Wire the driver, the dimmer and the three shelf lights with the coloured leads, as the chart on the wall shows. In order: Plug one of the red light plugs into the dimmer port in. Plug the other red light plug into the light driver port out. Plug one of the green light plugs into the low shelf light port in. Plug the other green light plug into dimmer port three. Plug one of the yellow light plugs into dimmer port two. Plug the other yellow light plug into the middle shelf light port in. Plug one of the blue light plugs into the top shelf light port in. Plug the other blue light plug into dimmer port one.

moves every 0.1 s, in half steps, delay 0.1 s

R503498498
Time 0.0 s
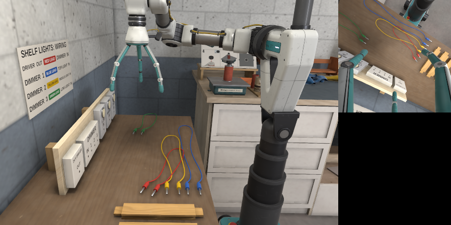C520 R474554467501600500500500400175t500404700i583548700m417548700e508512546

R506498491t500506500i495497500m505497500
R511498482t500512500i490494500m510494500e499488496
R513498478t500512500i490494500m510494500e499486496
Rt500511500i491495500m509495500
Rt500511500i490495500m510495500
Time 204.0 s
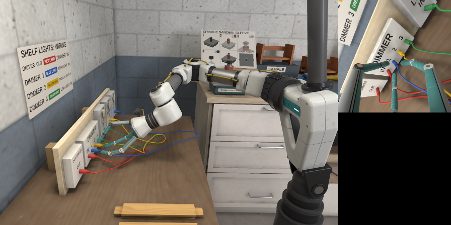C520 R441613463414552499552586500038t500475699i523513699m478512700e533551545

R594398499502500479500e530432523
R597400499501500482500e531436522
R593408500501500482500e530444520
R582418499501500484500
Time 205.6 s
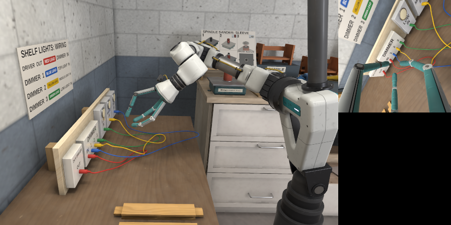C520 R469586463426567500567574500037t500475699i521512699m478512700e541533550

hold
hold
hold
hold
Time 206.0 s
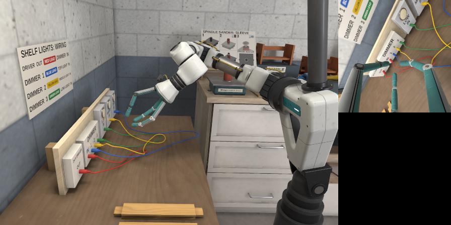C520 R469586463426567500567574500037t500475699i521512699m478512700e541533550

done
